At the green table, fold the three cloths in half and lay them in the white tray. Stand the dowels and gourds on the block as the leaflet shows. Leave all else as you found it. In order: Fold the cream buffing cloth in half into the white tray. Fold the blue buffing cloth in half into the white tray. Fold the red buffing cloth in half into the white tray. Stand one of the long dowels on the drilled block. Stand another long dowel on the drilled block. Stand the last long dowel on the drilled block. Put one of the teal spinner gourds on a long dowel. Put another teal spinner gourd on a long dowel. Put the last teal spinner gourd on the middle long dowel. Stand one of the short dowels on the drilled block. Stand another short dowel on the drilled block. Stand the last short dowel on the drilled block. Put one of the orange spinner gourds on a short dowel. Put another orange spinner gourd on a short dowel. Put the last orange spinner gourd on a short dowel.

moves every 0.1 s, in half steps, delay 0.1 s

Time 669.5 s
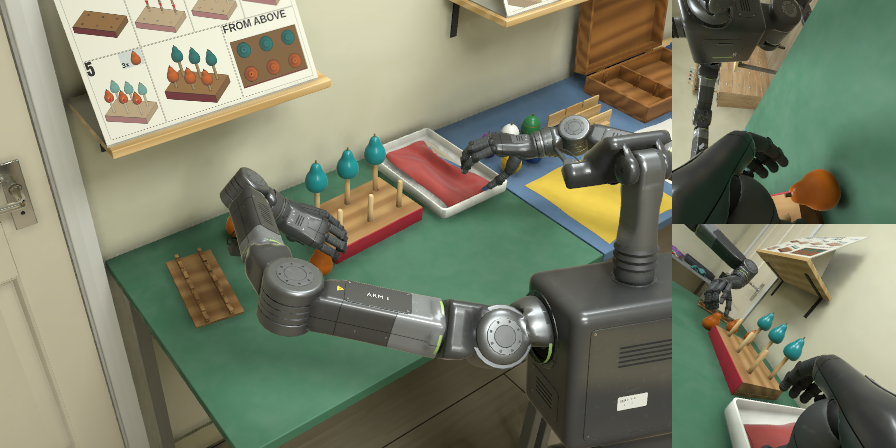C538 R580745604442582503418442500062t515508624i521585625m504585625r487586621l473588609e691717561 L491751549525581552411497546062t515490624i521414625m504413625r488413622l473411609e482706466

L502516499
L502514499
L502512499
L502508499
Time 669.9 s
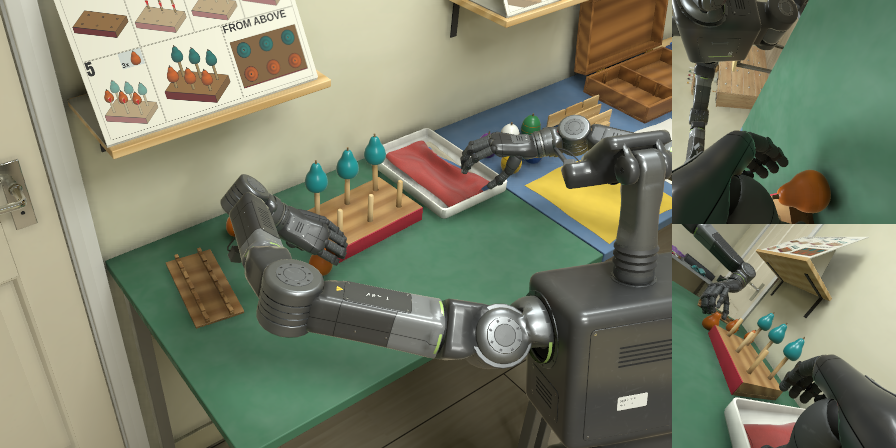C538 R580745604442582503418442500062t515508624i521585625m504585625r487586621l473588609e691717561 L491755549525581552411497546063t515492624i521414625m504413625r488413622l473411609e482707466

L502502499
hold
hold
L502506499
L503516498
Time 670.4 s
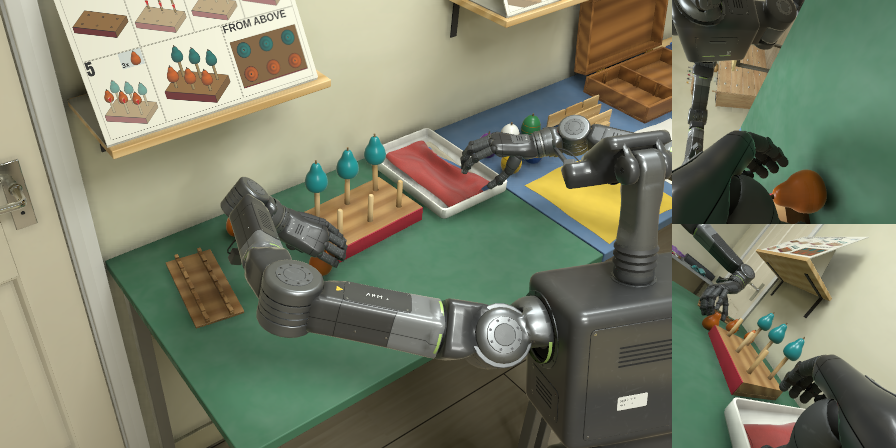C538 R580745604442582503418442500062t515508624i521585625m504585625r487586621l473588609e691717561 L490756549525581553411497546063t515492624i521414625m504413625r488413622l473411609e482707466

L503522498
L503522498501500502500
L502520499
L502518499
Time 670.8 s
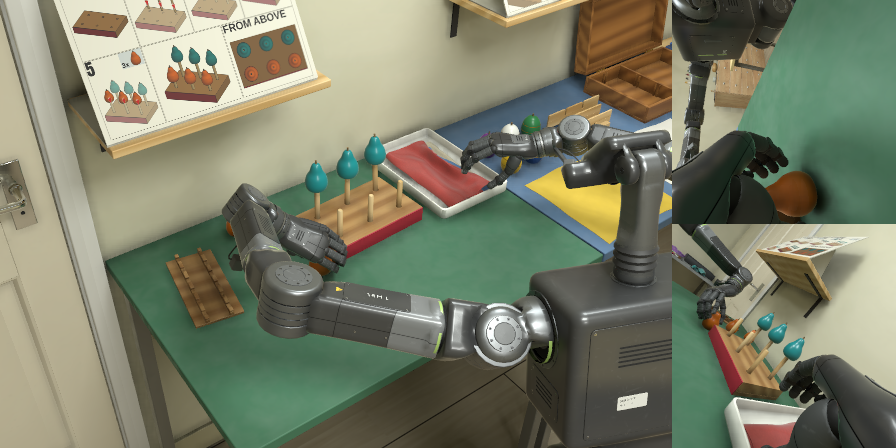C538 R580746604442582503418442500062t515508624i521585625m504585625r487586621l473588609e691717561 L491761549525581553411497546063t515492624i521414625m504413625r488413622l473411609e481708466

L502512499
hold
hold
hold
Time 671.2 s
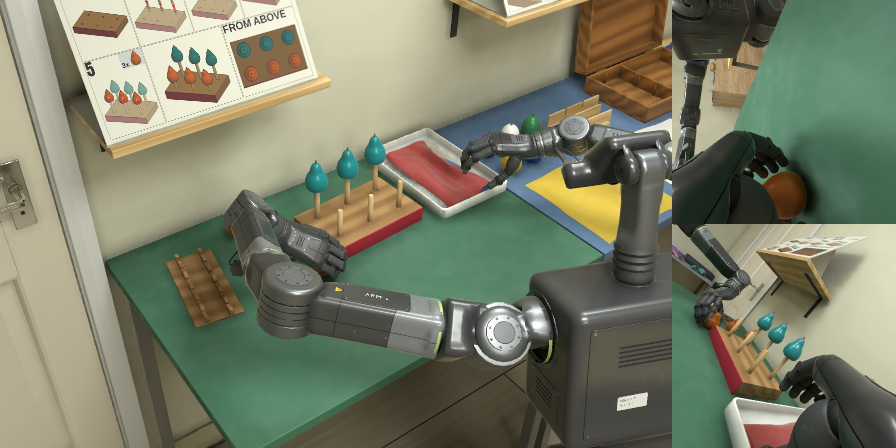C538 R580745604442582503418442500062t515508624i521585625m504585625r487586621l473588609e691717561 L491764549524581553411497546063t515492624i521414625m504413625r488413622l473411609e481709467

Lt500495500i500505500m500505500r500505500l500504500
hold
Lt500495500i500505500m500505500r500505500l500504500
Lt500496500i500505500m500505500r500505500l500503500
Lt500496500i500505500m500505500r500505500l500504500
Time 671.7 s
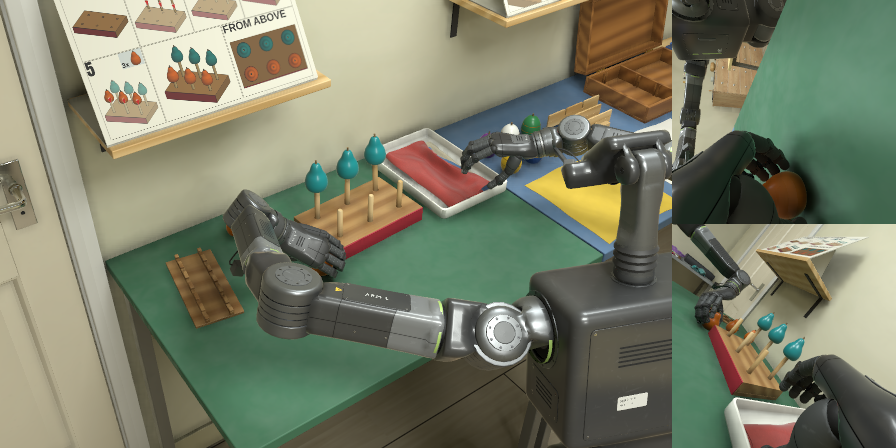C538 R580745604442582503418442500062t515508624i521585625m504585625r487586621l473588609e691717561 L491764549524581553411497546054t515487624i521419625m504418625r488418622l473416610e481709467

Lt500496500i500505500m500505500r500505500
Lt500496500i500505500m500505500r500505500l500503500
Lt500496500i500505500m500505500r500505500l500503500
Lt500501500i500505500m500505500r500505500l500503500
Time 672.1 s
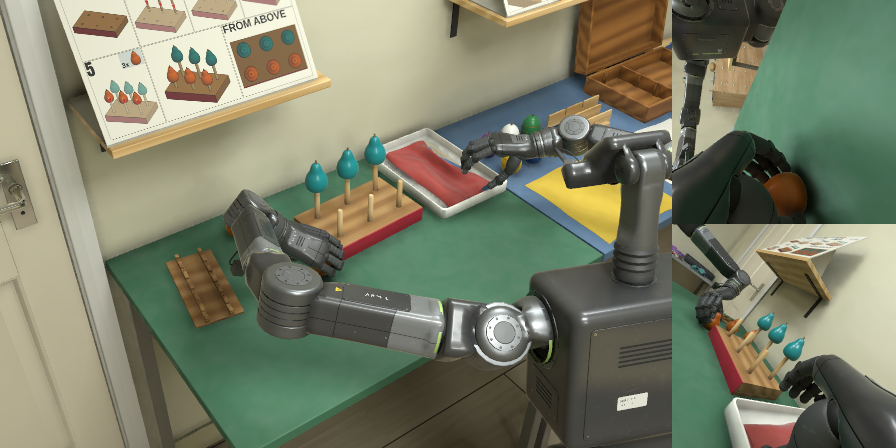C538 R580745604442582503418442500062t515508624i521585625m504585625r487586621l473588609e691717561 L491764549524581553411497546044t515484624i521425625m504424625r488424622l473420610e481709467

Lt500498500i500501500m500500499r500505500l500506500
Lt500492499i500501499m500500499l500506500
Lt501486498i500502499m500500499
Li500504499m500502500
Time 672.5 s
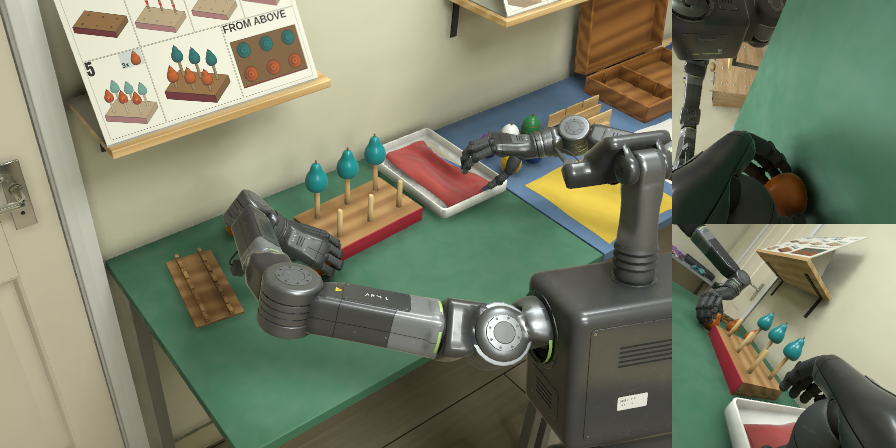C538 R580746604442582503418442500062t515508624i521585625m504585625r487586621l473588609e691717561 L491764549524581553411497546043t515483624i521426625m504424625r488430622l472427610e481709467

Li500507499m500505499r500501500l500502500
Li499508499m500506499
Lr500502500
hold
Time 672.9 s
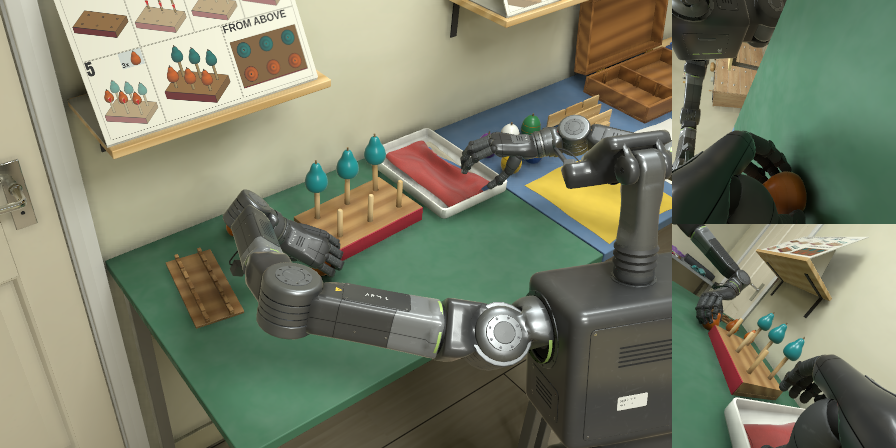C538 R580745604442582503418442500062t515508624i521585625m504585625r487586621l473588609e691717561 L491764549524581553411497546041t515481624i521426625m504424625r488430622l472429610e481709467

hold
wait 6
Lt499489498i500506499r500501499
hold
hold
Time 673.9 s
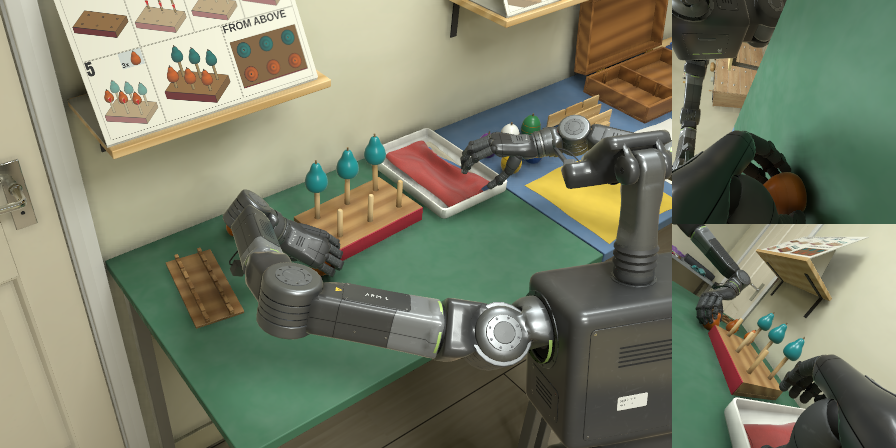C538 R580745604442582503418442500062t515508624i521585625m504585625r487586621l473588609e691717561 L491764549524581553411497546041t515482624i521427625m504425625r488431622l472429610e481709467

L502480496
L500462496
L500446496500498500500
L501440495500494500500
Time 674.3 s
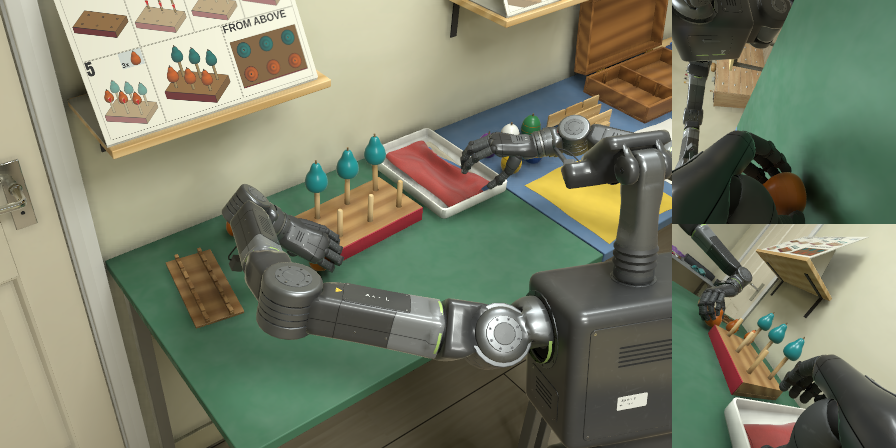C538 R580745604442582503418442500062t515508624i521585625m504585625r487586621l473588609e691717561 L490759549524581553411497546041t515482624i521427625m504425625r488431621l472429610e481708466

L504444500500484500500
L509458504500476500500
L512468509500472500500
L513472511500472500500
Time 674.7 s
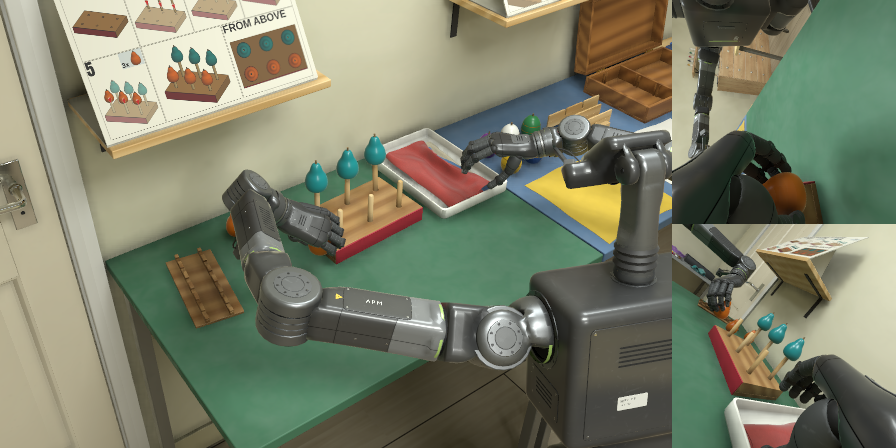C538 R580745604442582503418442500062t515508624i521585625m504585625r487586621l473588609e691717561 L491749550517581555406497535041t515482624i521427625m504425625r488431621l472429610e481707462

L514474513500472500500
L515476514500472500500
L515476514502472499500
L515474514502472499500
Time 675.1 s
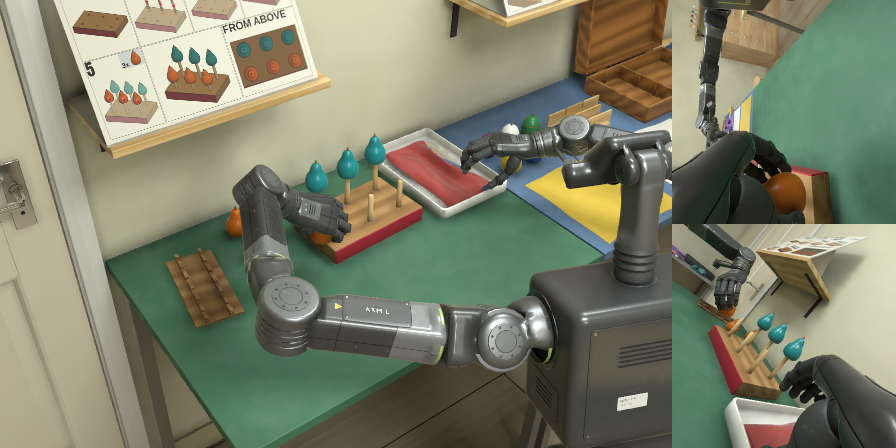C538 R580746604442582503418442500062t515508624i521585625m504585625r487586621l473588609e691717561 L493745553506582557401497515041t515482624i521427625m504425625r488431621l472429610e481709458

L514472513500470500500
L513470511500470500500
L513470511500472500500
L514470513500472500500
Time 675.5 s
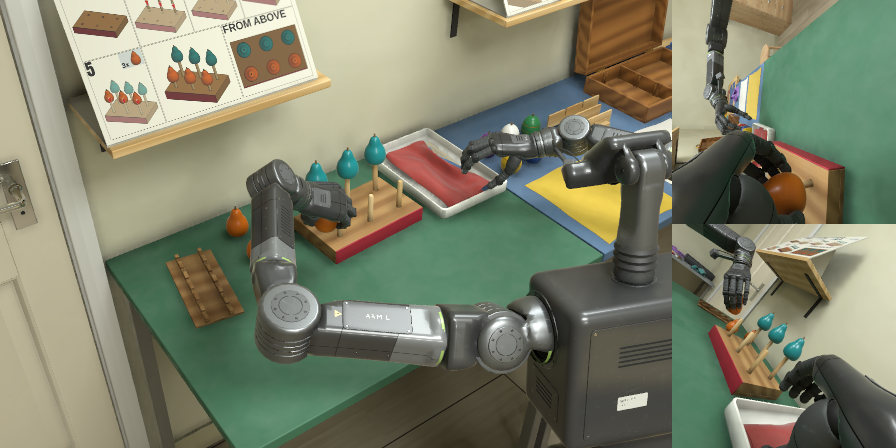C538 R580745604442582503418442500062t515508624i521585625m504585625r487586621l473588609e691717561 L495740556494582557400497494041t515482624i521427625m504425625r488431621l472429610e481710455

L514470513500472500500
L517470513501472502500
L515474514501472502500e500498500
L516476516502472499500
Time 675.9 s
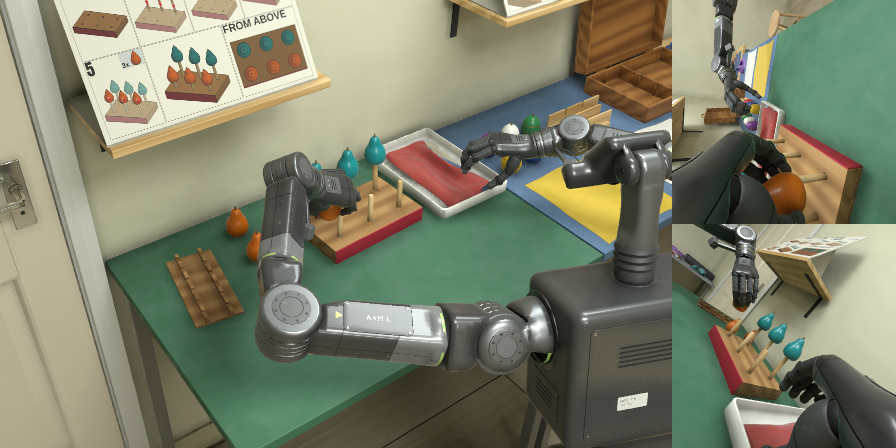C538 R580745604442582503418442500062t515508624i521585625m504585625r487586621l473588609e691717561 L497734559482582555404496474041t515482624i521427625m504425625r488431621l472429610e481708454

L516482516502472499500
L518486520500472500500
L520498523500472500500
L522508526500472500500
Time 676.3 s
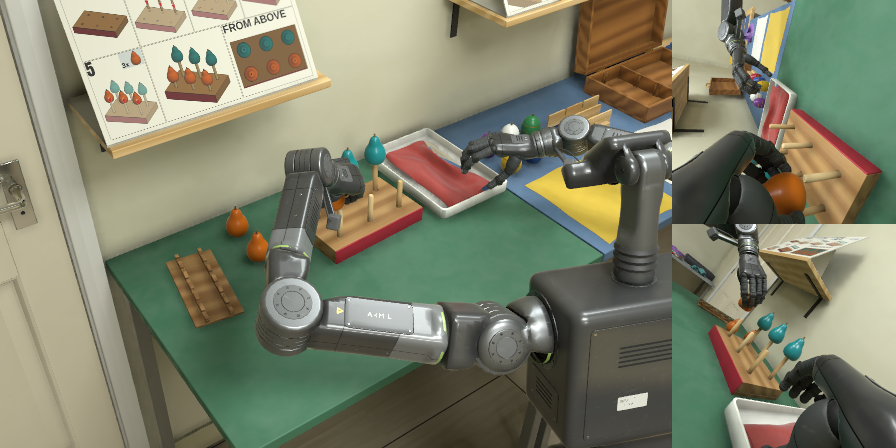C538 R580745604442582503418442500062t515508624i521585625m504585625r487586621l473588609e691717561 L499731563472582550411497455041t515482624i521427625m504425625r488431621l472429610e482706455

L518512524501478502500
L514512517501484502500
L509508508
hold
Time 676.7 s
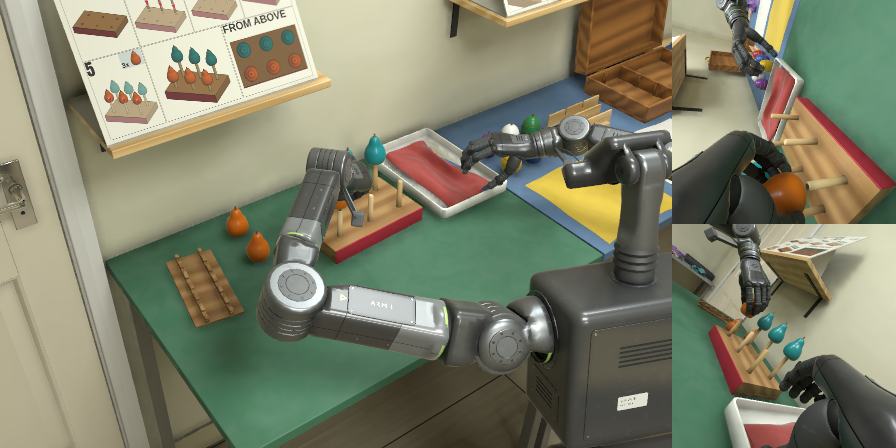C538 R580746605442582503418442500062t515508624i521585625m504585625r487586621l473588609e691717561 L502734568464582545419496442041t515482624i521427625m504425625r488431621l472429610e483702458

hold
hold
L503500498
L503502498501500497500
L503504498
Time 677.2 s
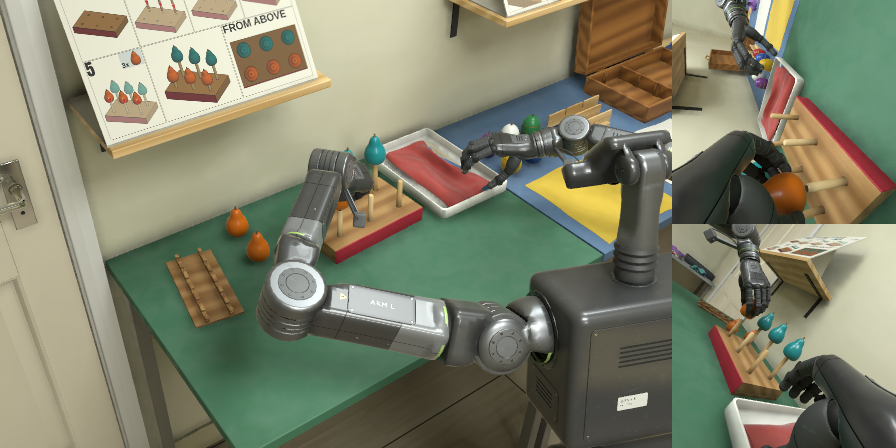C538 R580745604442582503418442500062t515508624i521585625m504585625r487586621l473588609e691717561 L503735568464582545419497442041t515482624i521427625m504425625r488431621l472429610e483701459

L503506498499500498500
L505506497499500498500
L505504497
hold
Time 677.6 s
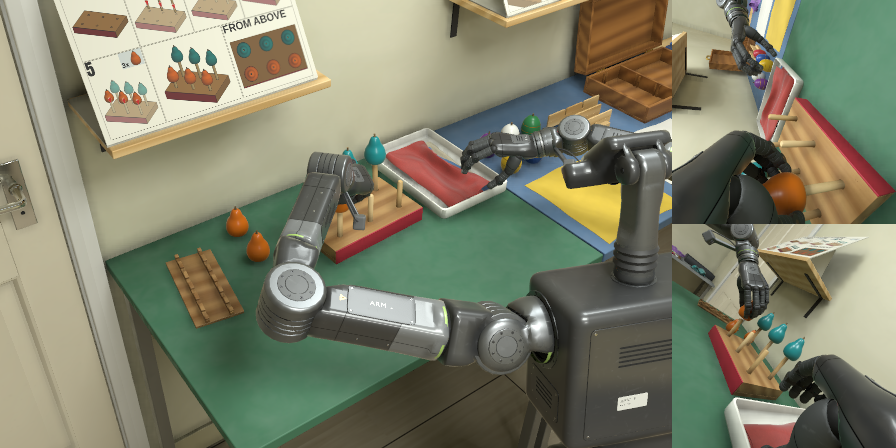C538 R580745604442582503418442500062t515508624i521585625m504585625r487586621l473588609e691717561 L503737568466582545419498442041t515482624i521427625m504425625r488431621l472429610e482702459

hold
L502498499
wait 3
L504498500
hold
L503500498
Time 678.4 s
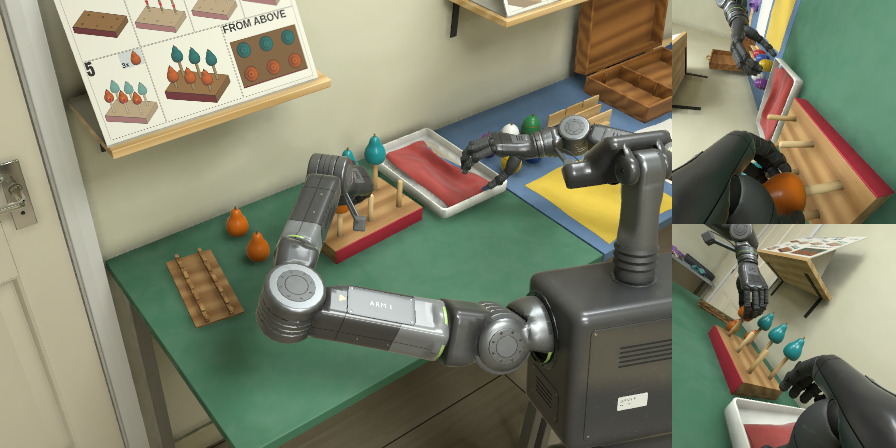C538 R580745604442582503418442500062t515508624i521585625m504585625r487586621l473588609e691717561 L503737568466582545419498442041t515482624i521427625m504425625r488431621l472429610e482702459

L502500499
L502502499
L502502499
hold
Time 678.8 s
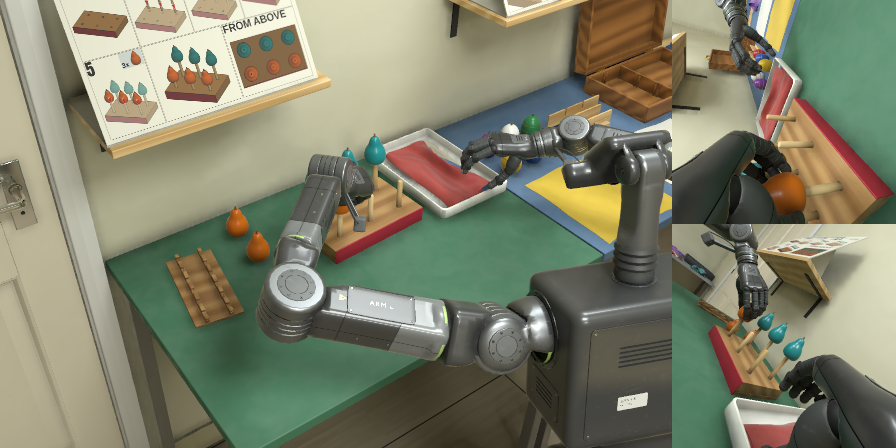C538 R580745604442582503418442500062t515508624i521585625m504585625r487586621l473588609e691717561 L503738568466582545419498442041t515482624i521427625m504425625r488431621l472429610e482702459

L502500496
L502502496
hold
L502498499t501489499i499506499m501505499r500500501
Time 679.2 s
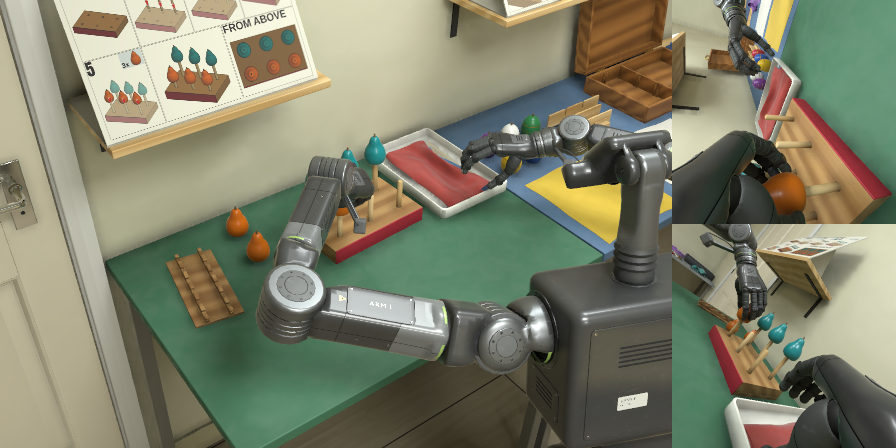C538 R580745604442582503418442500062t515508624i521585625m504585625r487586621l473588609e691717561 L503739568466582545419498442041t515482624i521427625m504425625r488431621l472429610e482703459

hold
hold
hold
L502502499
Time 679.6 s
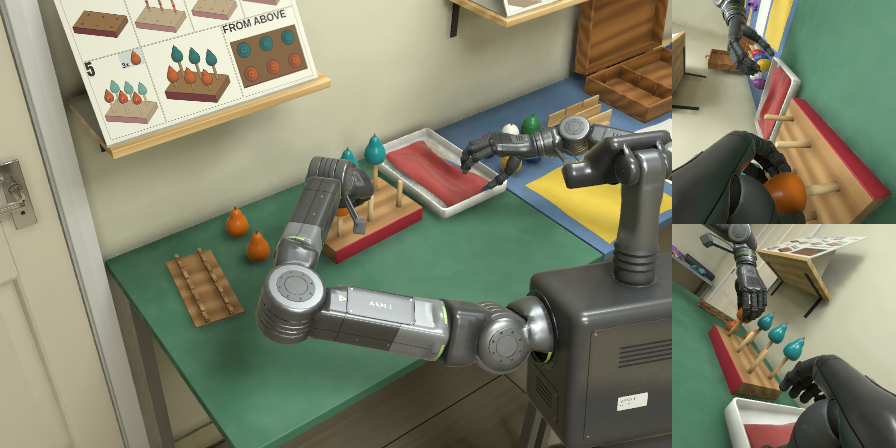C538 R580745604442582503418442500062t515508624i521585625m504585625r487586621l473588609e691717561 L503739568466582545419498442041t515482624i521427625m504425625r488431622l472429610e482703459

L502506499
L503508498
L503508498
L502508496
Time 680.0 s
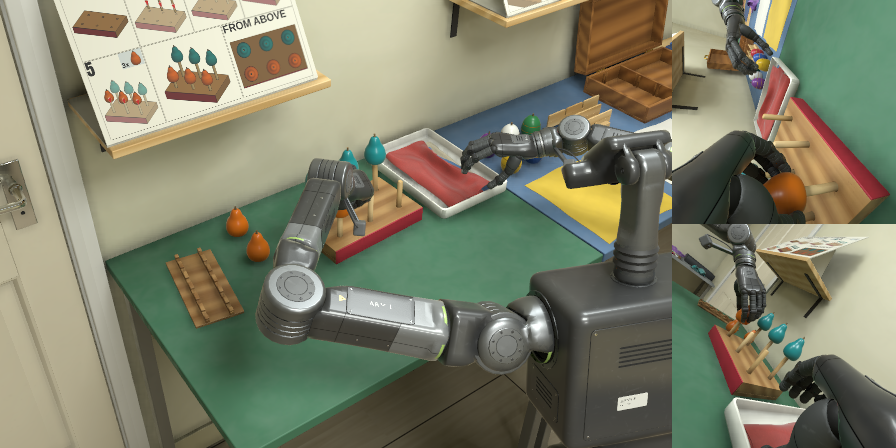C538 R580746604442582503418442500062t515508624i521585625m504585625r487586621l473588609e691717561 L503740568466582545419498442041t515482624i521427625m504425625r488431622l472429610e482703459

L501510497
L502510499
L502510499
L503508498
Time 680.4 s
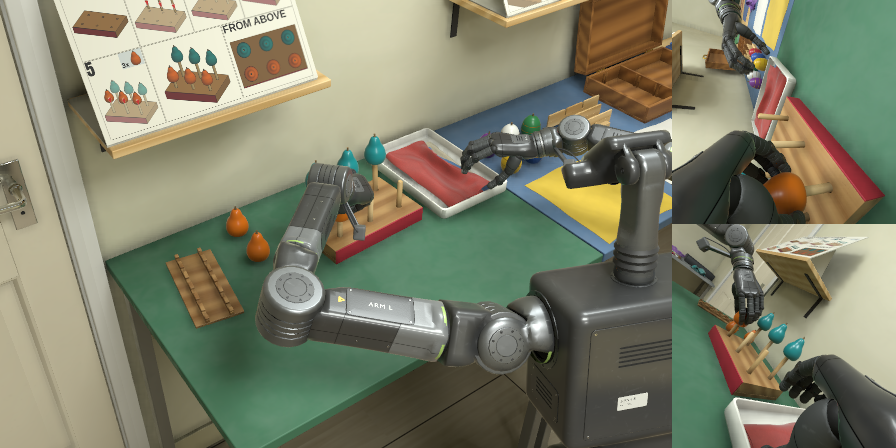C538 R580745604442582503418442500062t515508624i521585625m504585625r487586621l473588609e691717561 L503743568466582545419498442041t515482624i521427625m504425625r488431622l472429610e482704459

L503508498
L503506498
L502506499
L502504499
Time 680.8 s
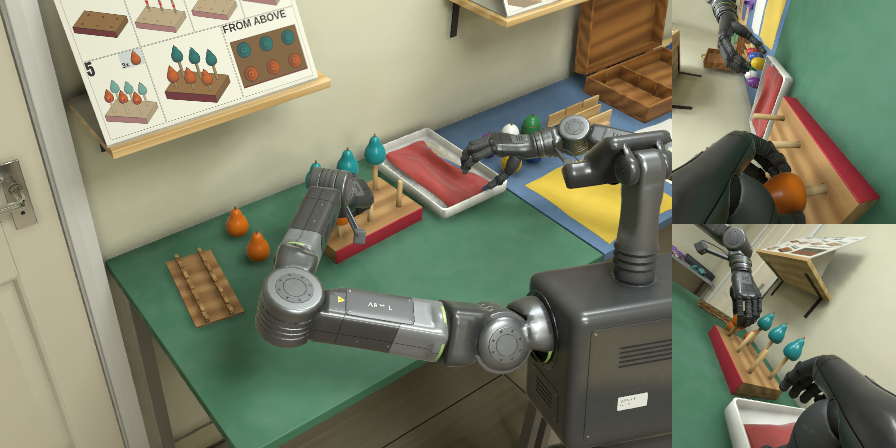C538 R580745604442582503418442500062t515508624i521585625m504585625r487586621l473588609e691717561 L503745568466582545419498442041t515482624i521427625m504425625r488431622l472429610e482704459

L501502497
L501500497
L503500498
hold
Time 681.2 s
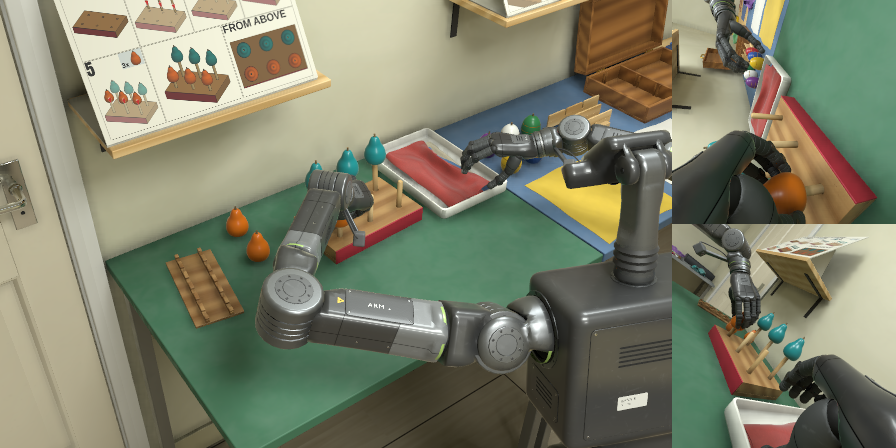C538 R580745604442582503418442500062t515508624i521585625m504585625r487586621l473588609e691717561 L503746568466582545419498442041t515482624i521427625m504425625r488431622l472429610e482705458

hold
hold
Lt500494499i500503499m500502499
Lt501500500i500501500m500501500
Lt500501500i500499500m500499500r500499500l500499500
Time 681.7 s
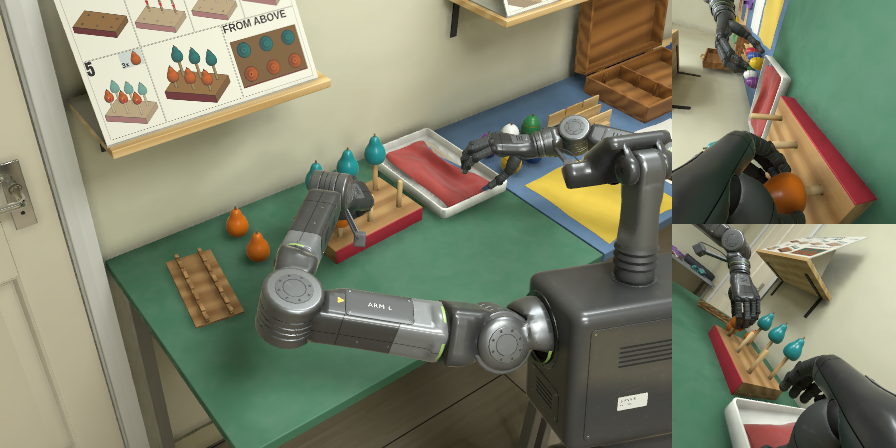C538 R580745604442582503418442500062t515508624i521585625m504585625r487586621l473588609e691717561 L503746568466582545419498442041t515482624i521427625m504425625r488431622l472429610e482705459

Lt500502500i500498500m500498500r500498500l500498500
Lt500502500i500497500m500497500r500497500l500497500
Lt500503500i500497500m500497500r500496500l500496500
Lt500508500i500492500m500492500r500488500l500487500
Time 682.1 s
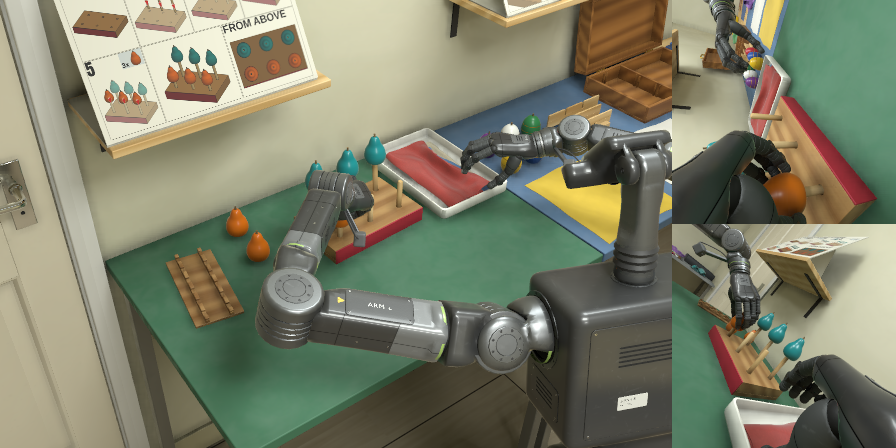C538 R580746604442582503418442500062t515508624i521585625m504585625r487586621l473588609e691717561 L503747568466582545419498442046t515484624i521425625m504423625r488429622l472428610e482705459

Lt500507500i500492500r500488500l500486500
Lt500505500m500495500r500489499
hold
hold
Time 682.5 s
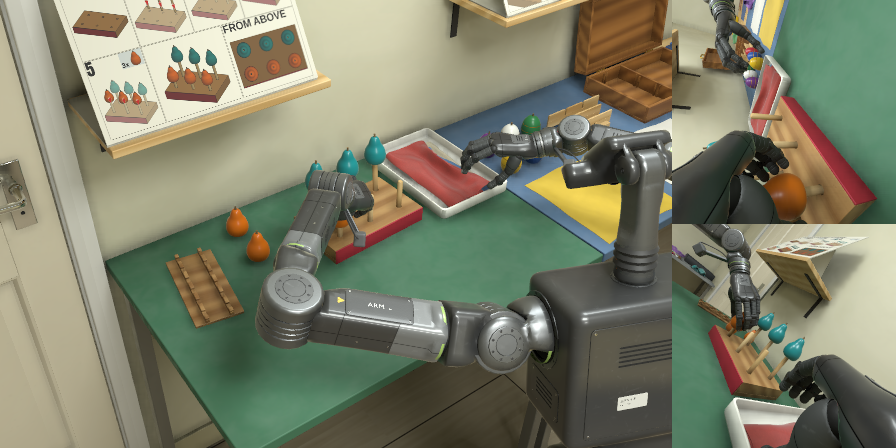C538 R580745604442582503418442500062t515508624i521585625m504585625r487586621l473588609e691717561 L503747568466582545419498442060t515491625i521416625m504415625r488417622l472413610e482705459

hold
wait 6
L501486497t500502500i500497500m500498500r500498500l500498500
L502472496
L504458495i500498500
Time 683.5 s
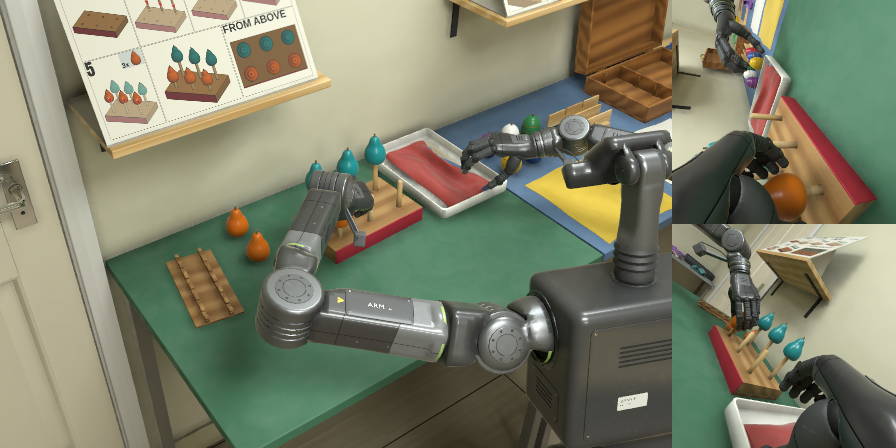C538 R580746604442582503418442500062t515508624i521585625m504585625r487586621l473588609e691717561 L503746568466582545419498442062t515492625i521415625m504415625r488414622l472412609e482705458

L507450492500498500500
L503448485500496500500
L500450479500496500500
L495454475499494498500
